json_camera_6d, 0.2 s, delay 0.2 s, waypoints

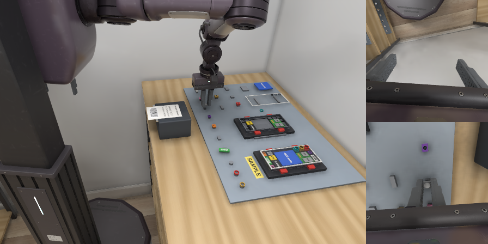R 90 -75 1020, -2 80 60, -98 11 -18, 13. L -493 -127 1049, -2 80 60, -100 -7 6, 110. Base. Camera 588, 2 -80 -60
{"right": {"position": [0.090, -0.075, 1.020], "rotation": [0.207, 0.587, -0.783, -0.978, 0.106, -0.180], "gripper": 0.013}, "left": {"position": [-0.493, -0.127, 1.049], "rotation": [-0.088, 0.593, -0.801, -0.996, -0.072, 0.056], "gripper": 0.110}, "base": [0.000, 0.000, 0.000]}

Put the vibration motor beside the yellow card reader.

{"right": {"position": [0.150, -0.066, 0.976], "rotation": [0.208, 0.586, -0.783, -0.978, 0.105, -0.182], "gripper": 0.011}, "left": {"position": [-0.493, -0.127, 1.049], "rotation": [-0.088, 0.593, -0.800, -0.996, -0.071, 0.056], "gripper": 0.110}, "base": [0.000, 0.000, 0.000]}
